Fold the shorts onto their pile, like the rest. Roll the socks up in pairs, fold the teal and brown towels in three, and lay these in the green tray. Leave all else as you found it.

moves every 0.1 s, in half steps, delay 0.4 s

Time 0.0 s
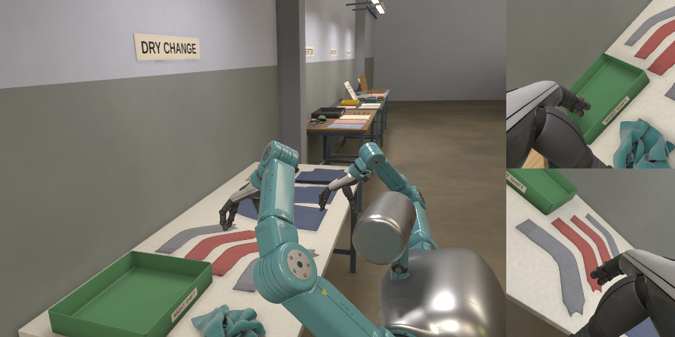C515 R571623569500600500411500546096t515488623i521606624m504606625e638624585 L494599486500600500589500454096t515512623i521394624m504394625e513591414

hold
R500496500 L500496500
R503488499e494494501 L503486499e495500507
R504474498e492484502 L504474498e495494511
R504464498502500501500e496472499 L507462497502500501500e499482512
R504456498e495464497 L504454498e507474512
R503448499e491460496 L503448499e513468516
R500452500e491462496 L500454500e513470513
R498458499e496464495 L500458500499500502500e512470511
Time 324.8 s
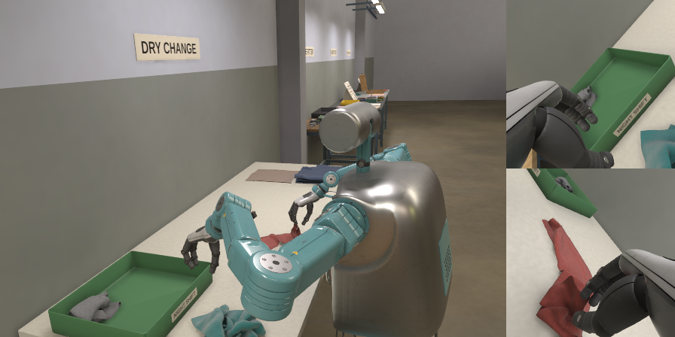C515 R544662637480598497403479487018t515530624i521564626m504563625e643595634 L463625486493600505585509449043t515482624i521425625m504424626e506589401

R527504506501502496500
R533506508501504496500
R532508510501504496500
R525512510502504494500
R517518507500504493500
R508522503
R497526501499502497500
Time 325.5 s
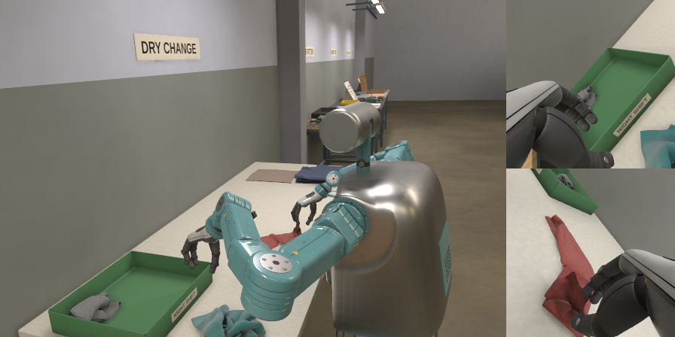C515 R549663638482598498402482488027t515526624i521568626m504568625e645592633 L463625486493600505585509449043t515482624i521425625m504424626e506589401

R487526498
R480526498
R478522500
R477516499
R477510499
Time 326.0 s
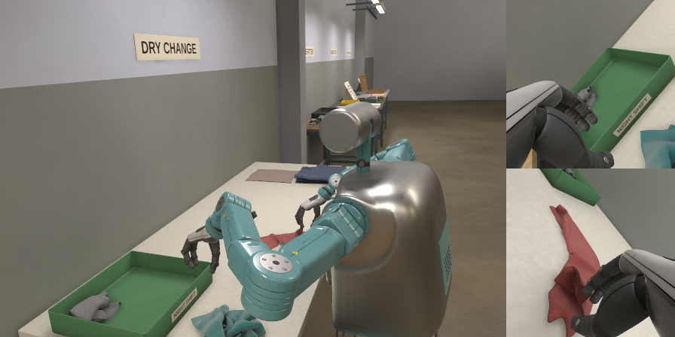C515 R552668639486599498401486491028t515525624i521568626m504568625e646591633 L463625486493600505585509449043t515482624i521425625m504424626e506589401

R478508497
R487504498
hold
hold
hold
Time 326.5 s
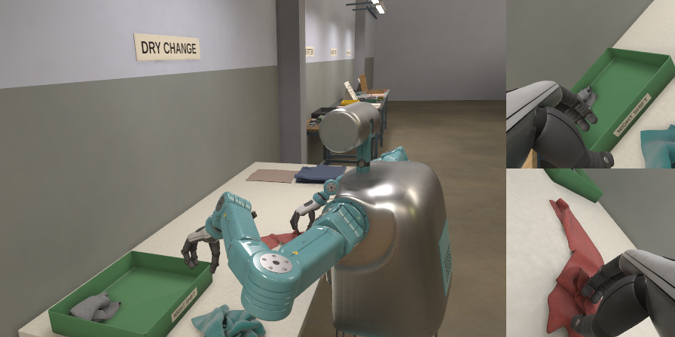C515 R547673639486599498401486491028t515525624i521568626m504568625e641599635 L463625486493600505585508449043t515482624i521425625m504424626e506589401

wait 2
R491512499
R482522498
R487518498
hold
R500504500
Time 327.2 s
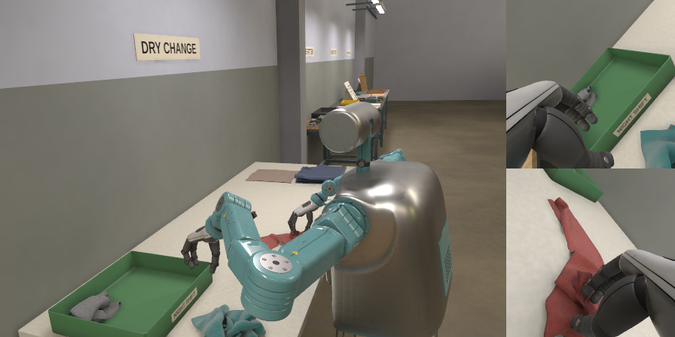C515 R545673639486599498401486491028t515525624i521568626m504568625e640601636 L463625486493600505585509449043t515482624i521425625m504424626e506589401

hold
Ri500500499
Rt500503500i500496499m500498500
R500506500t500505500i500495500m500495500
R497508501501500498500i500497500
R497508501t500504500i500496500m500495500
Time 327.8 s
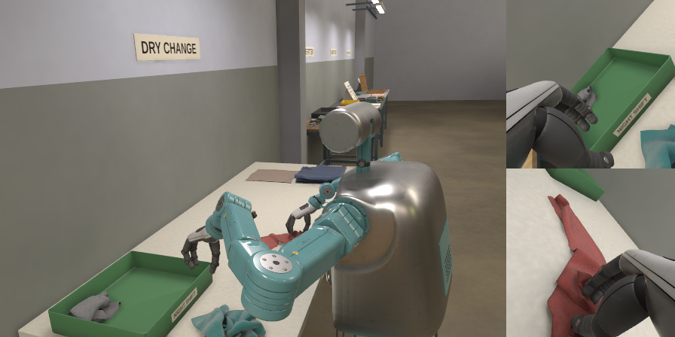C515 R542676639486599499401486491028t515525624i521568625m504568625e638604636 L463625486493600505585509449043t515482624i521425625m504424626e506589401

R497508501t500503500i500495500m500495500
R497508501t500503500m500495500
R497508501t500503500i500495500m500495500
R497508501500500500500t500503500i500495500m500495500
R497508501t500503500i500495500m500494500
R498508499t500504501i500494500m500494500
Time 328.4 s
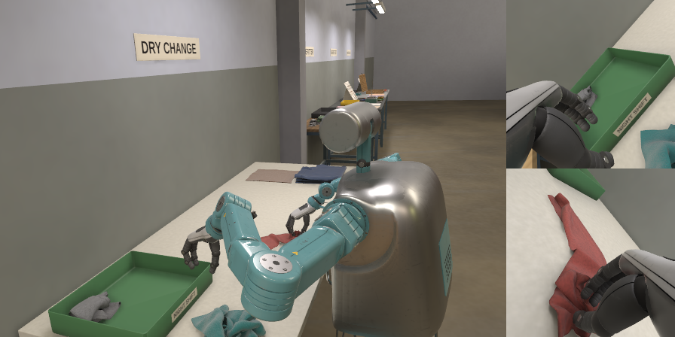C515 R542676639487599499401487491017t515531624i521563625m504563625e638605636 L463625486493600505585509449043t515482624i521425625m504424626e506589401

R500510500t500504500i500494500m500494499
R500510500t500506500i500494500m500493499
Rt500508499i500497499m500493499
Rt500503499i500499499m500494499
Rt501515495i499489496m501495497
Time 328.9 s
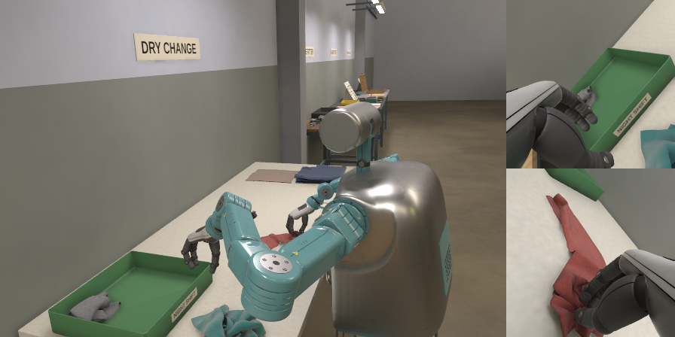C515 R540676638486599499401486491006t515534625i521556626m504555626e637606636 L463625486493600505585509449043t515482624i521425625m504424626e506589401

Rt502525490i498481493m501492495
Rt503533486i497476490m501490494
hold
hold
Rt504529486m501489494
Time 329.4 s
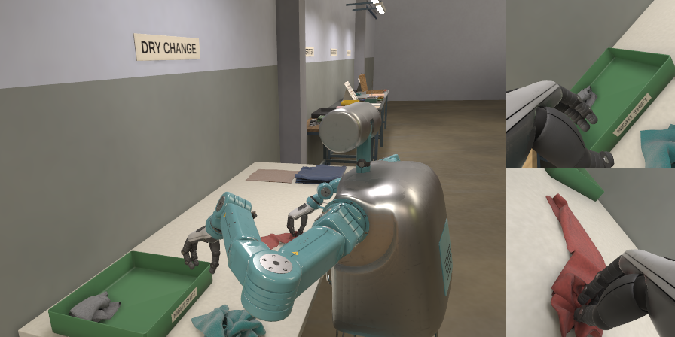C515 R540676638486599499401486491001t515536625i521553626m504550626e637606636 L463625486493600505585509449043t515482624i521425625m504424626e506589401

hold
hold
Rt505530486
hold
Rt505529487m503489495
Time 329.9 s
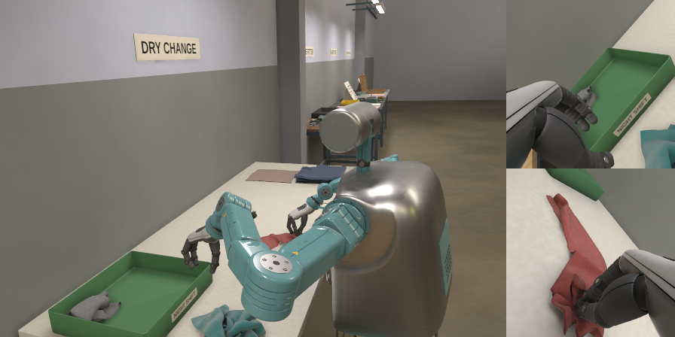C515 R540676638486599499401486491000t514540624i521544623m503550625e637606636 L463625486493600505585509449043t515482624i521425625m504424626e506589401

R505506503t504519492i499494497m503495497
R508506503t502499499i501511502m502509500
R509506501t502486500i500522502m502513499
R509506501t501482500i500519501m501514500
R506506502t501482500i499520500m501516500
R507506500t500486500i499516499m502513500
R509506501t500488500i498512499m501510499
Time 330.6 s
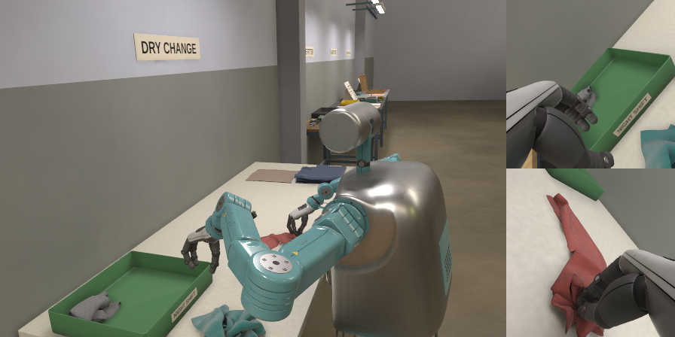C515 R541676638486599499401486491000t514541624i522547624m503552625e637606636 L463625486493600505585509449043t515482624i521425625m504424626e506589401

R509506501m500501500
R509506501t500492501i500501500m499496500
R510506500t500494502i501498501m499494501
R510506500t501496502i501496501
R510508500i501495501
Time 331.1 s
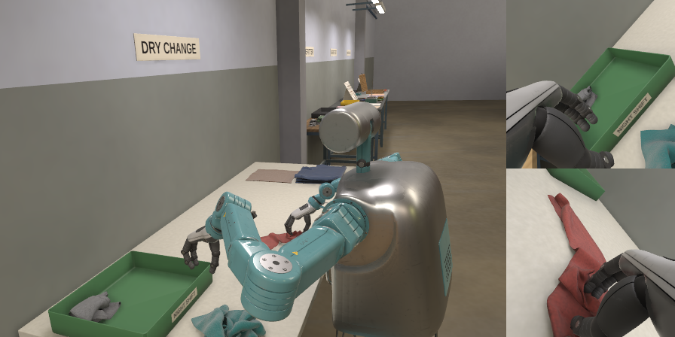C515 R542676639486599499401486491037t515523623i520575624m505575625e638605636 L463625486493600505585509449043t515482624i521425625m504424626e506589401

R507508500t501497502i500495501
Rt500497501
Rt500497501i500498500
hold
Rt500497501
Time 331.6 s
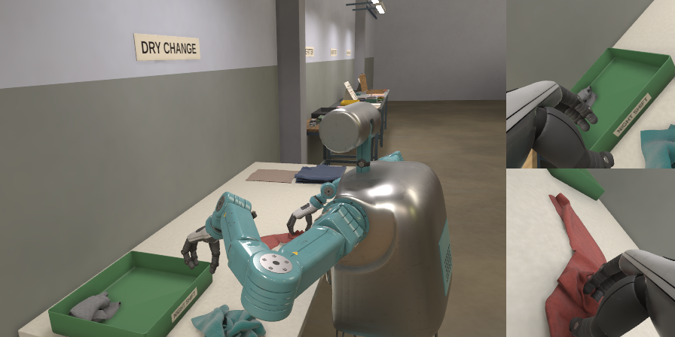C515 R544676639486599499401486491033t515522624i521572625m504569626e639603636 L463625486493600505585509449043t515482624i521425625m504424626e506589401

hold
R503506499t500494501i500503500m500503500
R503496499t500488500i500508500m500508500
R503486499t500486500
R507478500501498498500t500488500
R515474503501494496500t500499500
R527476504498492492500t500505500
R534478504500492490500
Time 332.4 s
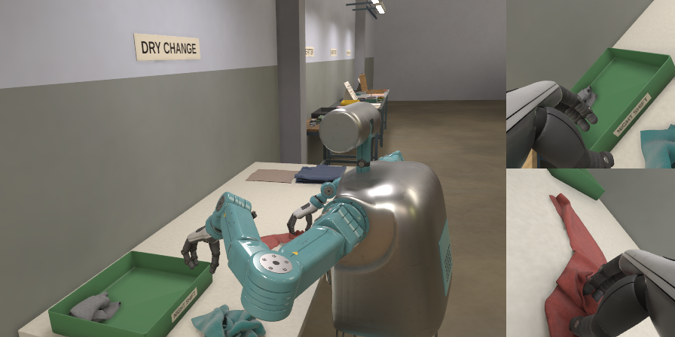C515 R544676639487599499401487491033t515523625i521571625m504571626e639603636 L463625486493600505585509449043t515482624i521425625m504424626e506589401

R532476503501496491500
R525472503500498493500
R518472502499500494500
R511476502501500496500
R506486502
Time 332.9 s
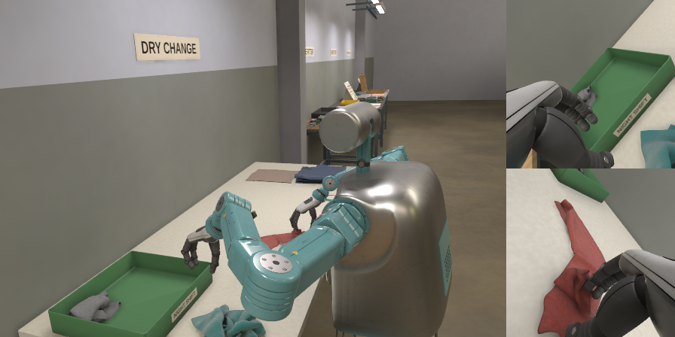C515 R550670640492600499401492486048t515515625i521577626m504577626e642597635 L463625486493600505585509449043t515482624i521425625m504424626e506589401

R502494501
hold
hold
R492510497t500503500i500498500m500498500
R486520495500502500500t500506499i500497500
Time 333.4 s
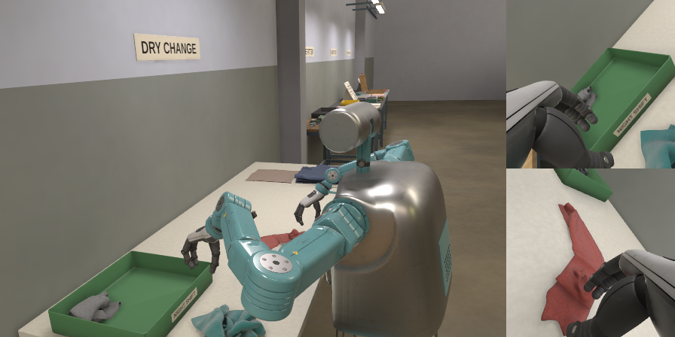C515 R554663640496600499401496485046t515516625i521577626m504577626e645591633 L463625486493600505585509449043t515482624i521425625m504424626e506589401

R482528495500504500500t500503500i500498500
R483532496500506500500t500501500
R489534498
R496534499
R498532499
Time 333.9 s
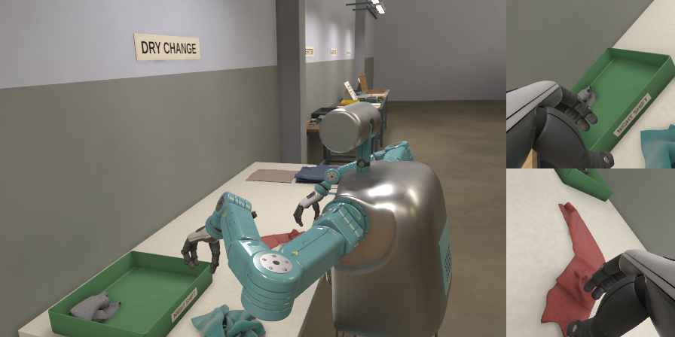C515 R553665640497600499401496486042t515518625i521576626m504576626e644593634 L463625486493600505585509449043t515482624i521425625m504424626e506589401

R501528498
R500516500
R500506500
hold
hold
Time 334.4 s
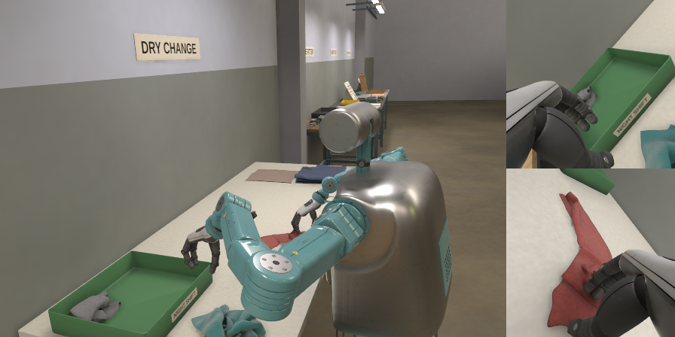C515 R550674639497600499401497488041t515519625i521575626m504575626e641599635 L463625486493600505585509449043t515482624i521425625m504424626e506589401

R500500500500502500500
hold
R500504500
R500508500
R500508500
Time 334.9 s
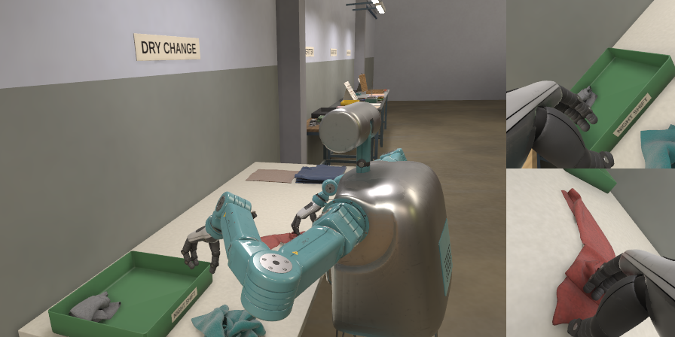C515 R550676639496600499401496488041t515519625i521575626m504575626e641600635 L463625486493600505585509449043t515482624i521425625m504424626e506589401

R500508500m501500500
hold
Rm501500500
hold
hold
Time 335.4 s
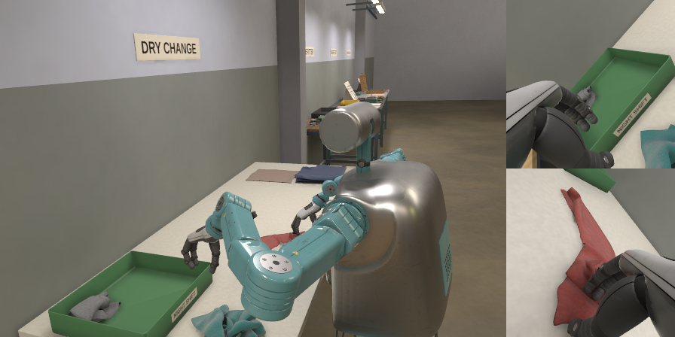C515 R550676639496600500401496489040t515519625i521575625m504575625e641601635 L463625486493600505585509449043t515482624i521425625m504424626e506589401

Rt500506499i500495500m500495500
R500506500
Ri500495500m499496500
R497506501t500503500i500495500m499496500
Rt500503500i500495500m500496500
R497506501i500495500m500496500
Rt500503500i500495500m500496500
R498506499t499503500i500495500m500496500
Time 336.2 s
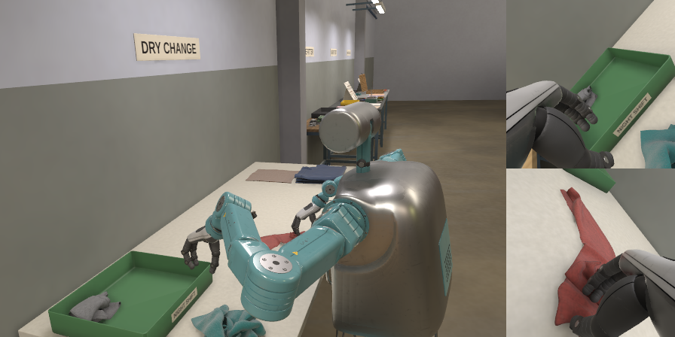C515 R550677639496600500401496489031t515524624i521571625m505570625e640601636 L463625486493600505585508449043t515482624i521425625m504424626e506589401

R498506499t499503501i500494500m500496501
Rt500503501i500494500m500496501
R499506502t500504500i500494500m500496500
R497508501t500506500i500494500m500495500
Rt500506500i500493500m500495500
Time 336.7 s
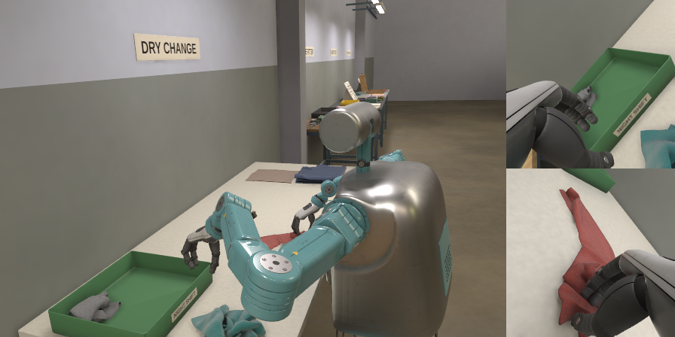C515 R549677639496600500401496489021t515528624i521564626m504564625e640602636 L463625486493600505585509449043t515482624i521425625m504424626e506589401

R500508500t500506499i500493499m500495500
R500508500t500506500i500492499m500495500
R500508500t500506500i500493499m500495500
R500508500t500506500i500499500m500495500
Rt500507499m500494499
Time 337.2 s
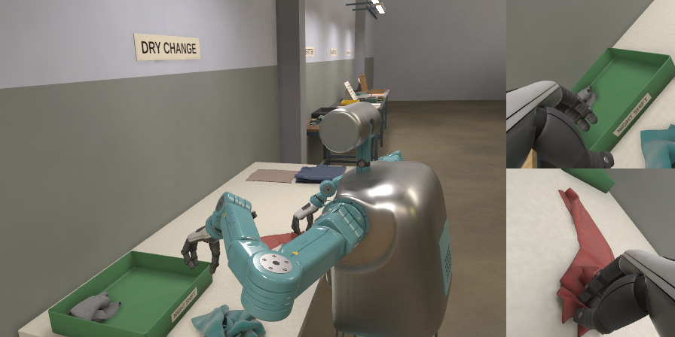C515 R547676639495600500401495489007t515534625i521556626m504556625e639603636 L463625486493600505585509449043t515482624i521425625m504424626e506589401

Rt500510497i499494498m500498499
Rt502521492i498486494m500495496
Rt503531487i498480491m501491495
Rt504534485i498478490m501490495
hold
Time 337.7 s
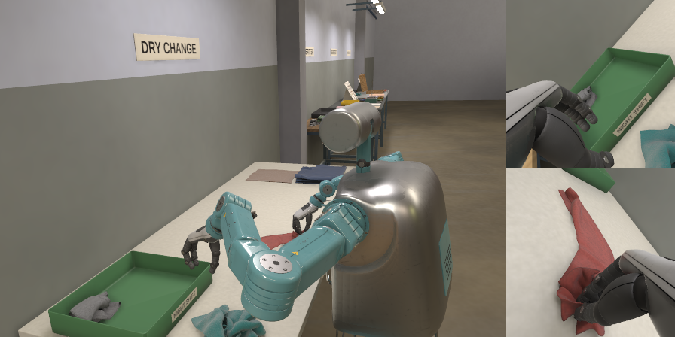C515 R547676639496600500401496489000t515537626i521552626m504551626e639603636 L463625486493600505585509449043t515482624i521425625m504424626e506589401

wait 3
R497496501501500491500
R493488500501500484500
R488482499501500477500
R487478498503500475500
R484476499504500473500
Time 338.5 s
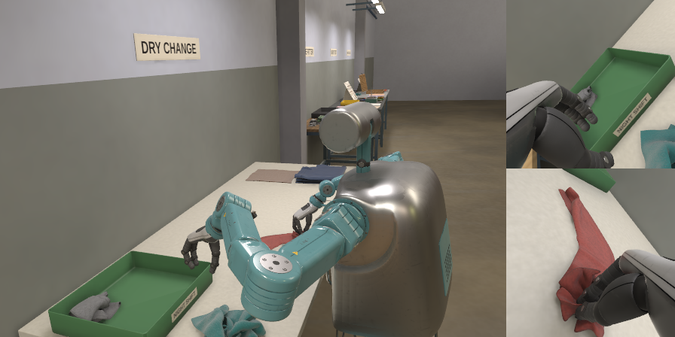C515 R547677639497600500401497489000t515538626i521550626m504550625e639603636 L463625486493600505585509449043t515482624i521425625m504424626e506589401

R480480498503500471500
R477486499503502468500
R474488499504502466500
R474492499504500466500
R472496498504500466500
